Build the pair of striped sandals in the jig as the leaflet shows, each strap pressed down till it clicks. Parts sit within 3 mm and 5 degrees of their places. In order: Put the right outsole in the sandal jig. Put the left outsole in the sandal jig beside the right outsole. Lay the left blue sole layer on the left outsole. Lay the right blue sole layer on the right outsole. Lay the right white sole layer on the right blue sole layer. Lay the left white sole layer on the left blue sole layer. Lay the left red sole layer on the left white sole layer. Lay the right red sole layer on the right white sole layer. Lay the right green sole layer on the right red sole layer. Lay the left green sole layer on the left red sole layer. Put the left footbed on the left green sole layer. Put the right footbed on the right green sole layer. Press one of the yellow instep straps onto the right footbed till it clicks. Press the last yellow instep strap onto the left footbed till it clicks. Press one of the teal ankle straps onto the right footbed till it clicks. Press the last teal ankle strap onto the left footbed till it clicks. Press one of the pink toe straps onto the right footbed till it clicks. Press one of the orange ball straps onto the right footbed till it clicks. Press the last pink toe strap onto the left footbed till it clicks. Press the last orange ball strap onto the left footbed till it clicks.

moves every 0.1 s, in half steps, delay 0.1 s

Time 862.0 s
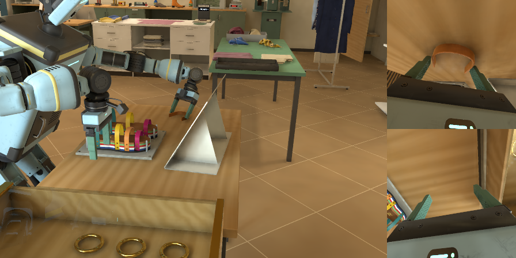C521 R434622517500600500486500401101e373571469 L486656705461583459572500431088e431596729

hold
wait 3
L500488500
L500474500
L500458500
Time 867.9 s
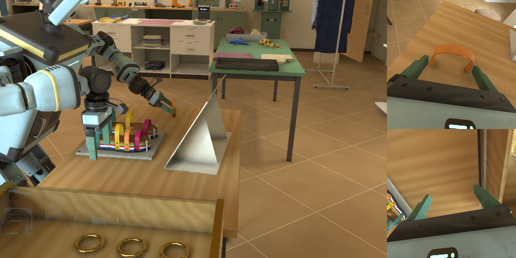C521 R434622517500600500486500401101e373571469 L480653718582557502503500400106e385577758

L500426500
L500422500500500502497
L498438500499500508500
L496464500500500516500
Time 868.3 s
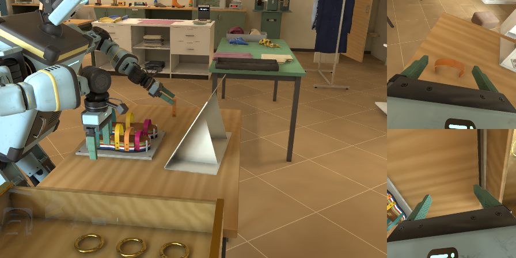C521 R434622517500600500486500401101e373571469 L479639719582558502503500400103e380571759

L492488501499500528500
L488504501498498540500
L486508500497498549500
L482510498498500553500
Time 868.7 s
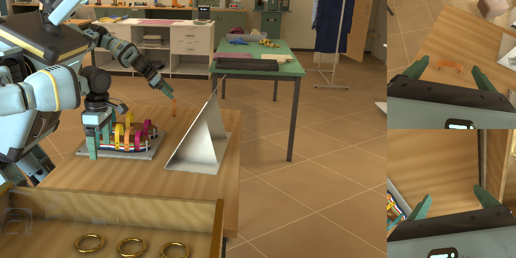C521 R434622517500600500486500401101e373571469 L478634719568573503503501400103e380569758

L480508498498500553500
L480506498496500553500
L479506496496500553500
L479506496497500549500
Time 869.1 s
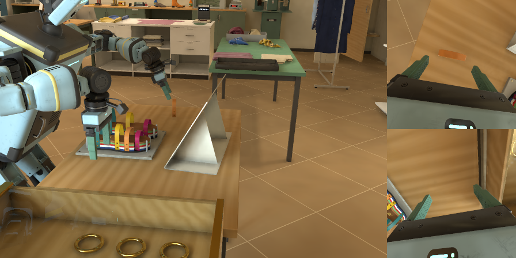C521 R434622517500600500486500401101e373571469 L474636719535594501503500400103e388575757

L482504500499500542500
L486502500499500532500
L494502499500500518500
L498502500501500508500
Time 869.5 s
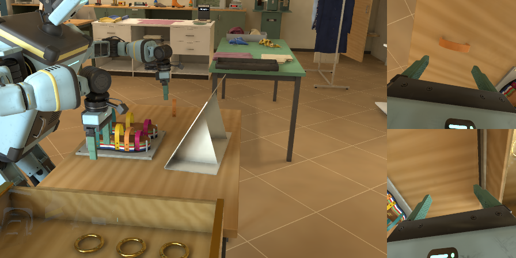C521 R434622517500600500486500401101e373571469 L470636719504600499502499400103e399583754

L498500502
hold
L500500500
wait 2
L504506500500496502500
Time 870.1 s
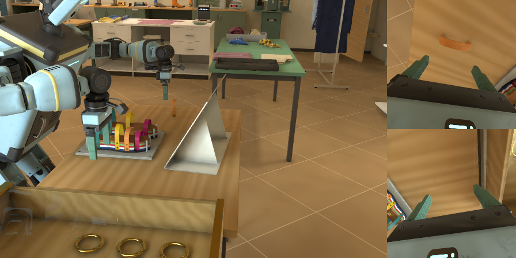C521 R434622517500600500486500401101e373571469 L469636719501600500502500400103e400584753

L508514499500492502500
L520530500
L532544501500498500500
L538550502500498500500
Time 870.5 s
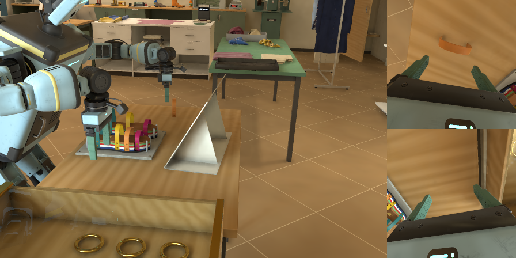C521 R434622517500600500486500401101e373571469 L472640718500600500506500400103e402586752

L536544502
L526530501
L514514500
hold
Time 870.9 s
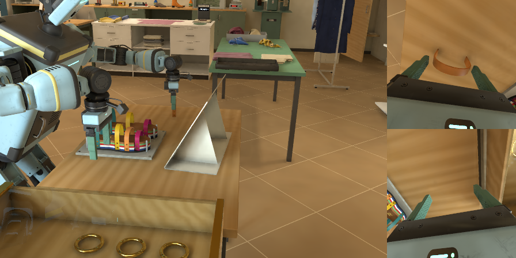C521 R434622517500600500486500401101e373571469 L479649719499600500507500400103e408592748

hold
L500500500500500500469
hold
hold
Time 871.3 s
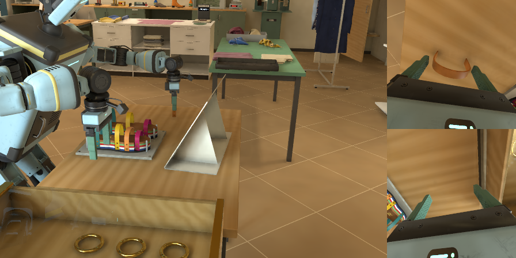C521 R434622517500600500486500401101e373571469 L480649719500600500507500400100e408593748

hold
hold
hold
L498488498
L494474497
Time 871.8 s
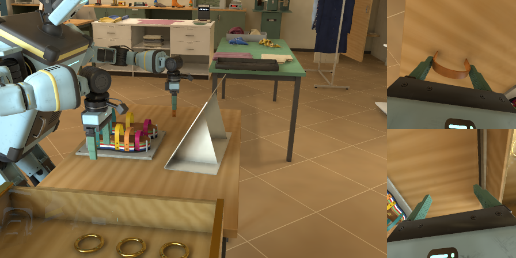C521 R434622517500600500486500401101e373571469 L480649719500600500507500400085e408593748

L477446488500502500500
L457422476500504500500
L434424463500506500500
L418446451500506502500
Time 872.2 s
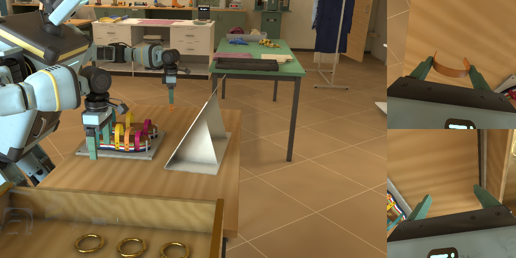C521 R434622517500600500486500401101e373571469 L475638716500600500505500400085e405588750

L419472436500506502500
L425492424498506502500
L434500407498508502500
L446502393500508500500
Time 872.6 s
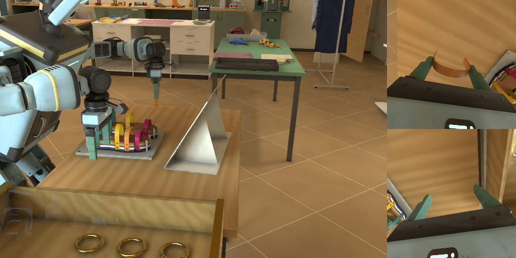C521 R434622517500600500486500401101e373571469 L457631703500600501501501400085e400584753

L457502378500506500500e570546460
L465502367498506502500e594552437
L478500352498508502500e617534413
L489500340498508502500e629506391
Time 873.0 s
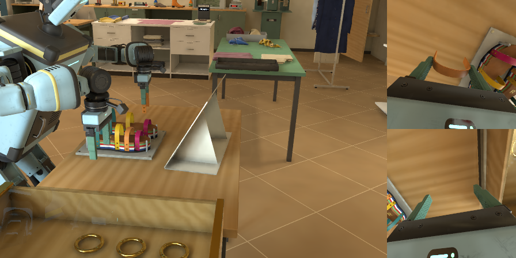C521 R434622517500600500486500401101e373571469 L447631677500600501495501400085e414593745

L496498350498506500500e616482387
L498500369498504500500e591474394
L497500414498504500500e555478428
L499504456e524486463
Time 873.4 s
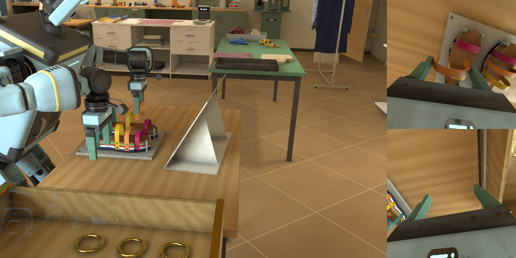C521 R434622517500600500486500401101e373571469 L446631645500600501491501400085e439591721

L500510486e507496489
L502510498
L500508500
hold
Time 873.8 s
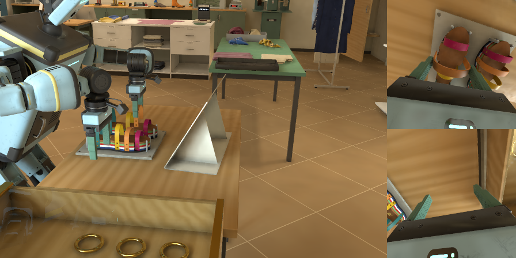C521 R434622517500600500486500401101e373571469 L445633640500600500490500401085e442590716

hold
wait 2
L502504500498500500500
L502508500492500501500
L500512502490502501500
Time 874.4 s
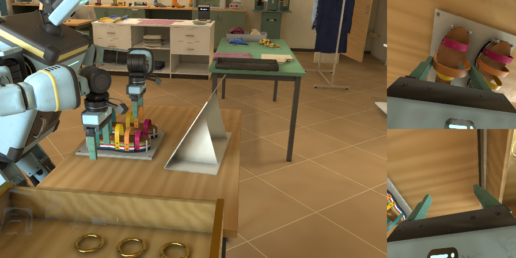C521 R434622517500600500486500401101e373571469 L445633640500600500490500401085e442590716

L500514502494502501500
L500514500496500500500
L500514498
L500514498
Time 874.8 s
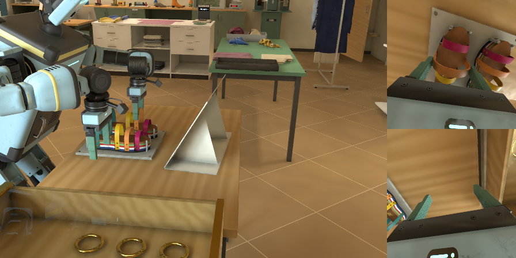C521 R434622517500600500486500401101e373571469 L445636640499600494489494401085e440592719

L500514500
L500512500
L500512500
L500514498
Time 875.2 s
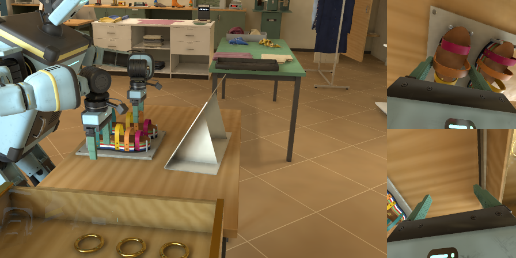C521 R434622517500600500486500401101e373571469 L445639640499600494489494401085e439594719

L500514498
L500514498
L500514500
L500514498
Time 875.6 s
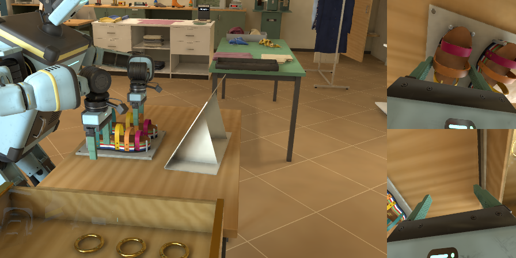C521 R434622517500600500486500401101e373571469 L445642639499600494489494401085e439595719

L500514498
L500514498
L500512498
L500514498
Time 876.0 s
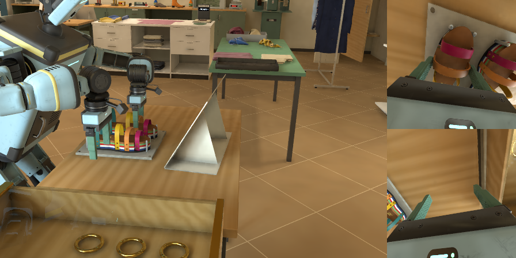C521 R434622517500600500486500401101e373571469 L445644639499600494489494401085e438596719

L500516498500500502500
hold
L500518498
hold
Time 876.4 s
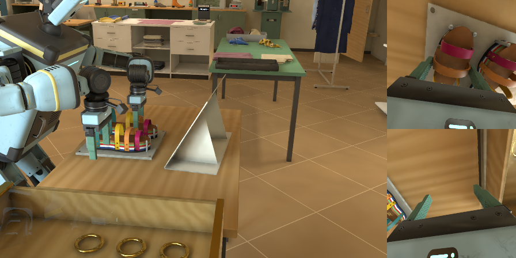C521 R434622517500600500486500401101e373571469 L445644639499600495489495401085e439596719

hold
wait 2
L500506498
L500500496500500502516
L500498496
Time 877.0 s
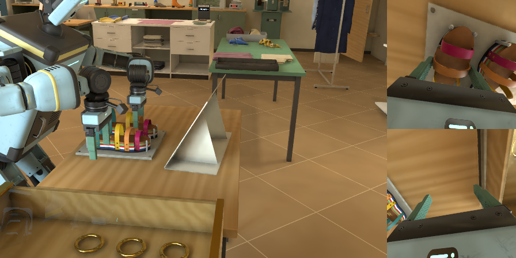C521 R434622517500600500486500401101e373571469 L445644640499600494489494401085e438597719

hold
hold
L500498502
L500494502
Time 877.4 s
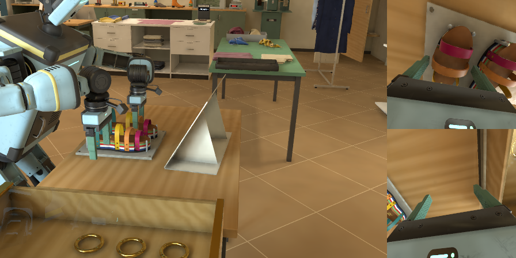C521 R434622517500600500486500401101e373571469 L445644639498600494489494401101e439597719

L500484500
L500456498
L500426500500506498500
L500398502500520498500
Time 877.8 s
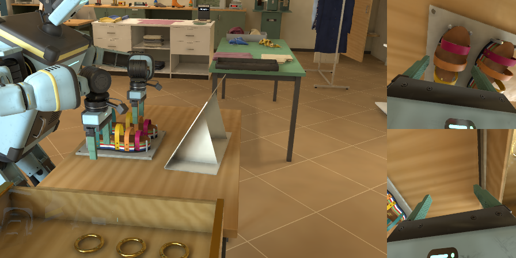C521 R434622517500600500486500401101e373571469 L445637639499600494489494401101e439594719

L500384502500536498500
L498388504502558498500e514418496
L499404508502576496500e506414501
L499436508502584496500e499430506
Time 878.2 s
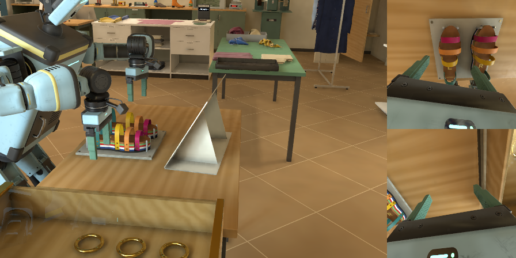C521 R434622517500600500486500401101e373571469 L445613640499600495455496411101e443581717

L499470508502586496500e498468502
L501488510502588496500e498492502
L501498510504588496500e496486504
L501500510504588496500e496484502
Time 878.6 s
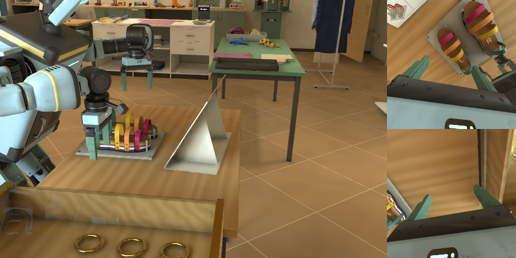C521 R434622517500600500486500401101e373572469 L445607642499600497410498457101e442572718

L499502508502584498500e498498500
L499502508502574498500e498504502
L501500506502562498500
L500500504502540500500
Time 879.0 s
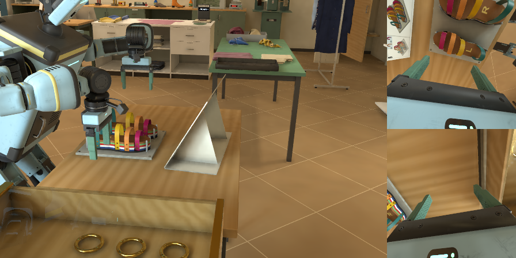C521 R434622517500600500486500401101e373571469 L445607644500600499401500515101e442570719

L500500502502520500500
L500500500
L500500500500502500500e498488500
Le496484504
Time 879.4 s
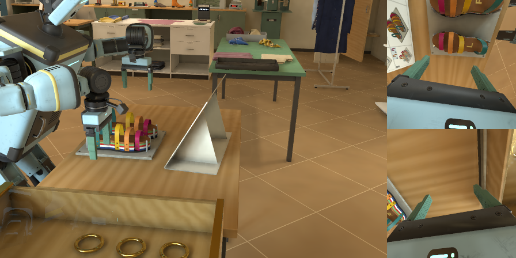C521 R434622517500600500486500401101e373571469 L445607644500600500404500529101e442571719

Le496486504
hold
hold
hold
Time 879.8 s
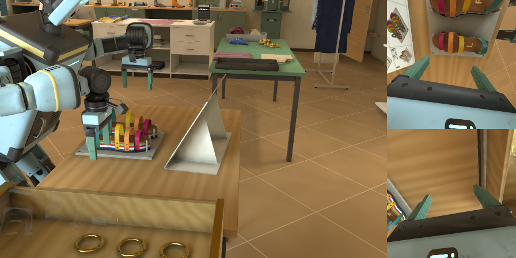C521 R434622517500600500486500401101e373571469 L445607644500600500405500530101e441568720

hold
hold
hold
hold
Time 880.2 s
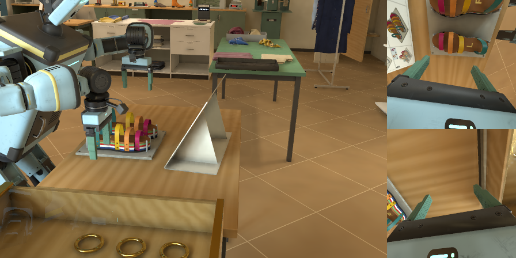C521 R434622517500600500486500401101e373571469 L445607644500600500405500530101e441568720

hold
hold
hold
hold
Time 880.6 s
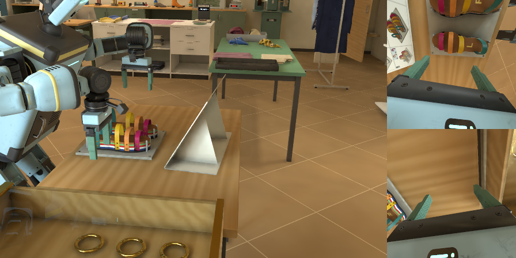C521 R434622517500600500486500401101e373571469 L445607644500600500404500530101e441568720

done
